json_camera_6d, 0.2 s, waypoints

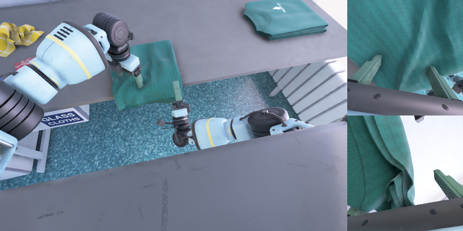R 1 -116 621, -19 -98 -4, 11 2 -99, 108. L -173 -144 610, 0 45 89, 85 47 -23, 90. Base. Head -12 63. Camera 1252, 0 -45 -89
{"right": {"position": [0.001, -0.116, 0.621], "rotation": [-0.976, 0.191, -0.100, 0.105, 0.016, -0.994], "gripper": 0.108}, "left": {"position": [-0.173, -0.144, 0.610], "rotation": [0.521, -0.763, 0.383, 0.854, 0.467, -0.230], "gripper": 0.090}, "base": [0.000, 0.000, 0.000], "head": [-0.202, 1.100]}

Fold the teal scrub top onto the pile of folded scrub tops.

{"right": {"position": [0.003, -0.111, 0.615], "rotation": [-0.977, 0.187, -0.098, 0.103, 0.016, -0.995], "gripper": 0.108}, "left": {"position": [-0.173, -0.144, 0.611], "rotation": [0.522, -0.763, 0.383, 0.853, 0.466, -0.234], "gripper": 0.090}, "base": [0.000, 0.000, 0.000], "head": [-0.202, 1.100]}
